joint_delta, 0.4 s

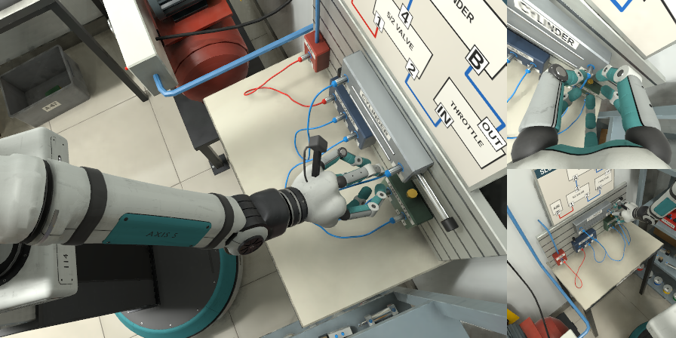R joints 11 31 118 -33 -36 126, 730 -42 264, 88 16 -45, 3 -96 -27, 35, tips 0 -25 146, 24 -8 147, 15 20 146, -17 21 145, -26 -6 144. Torso joints 780. Camera 594 -171 884, -8 31 -95, 96 -23 -16

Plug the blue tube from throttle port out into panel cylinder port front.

R546375579332574639507t500496500i505499500m503504500r499504501l498496502
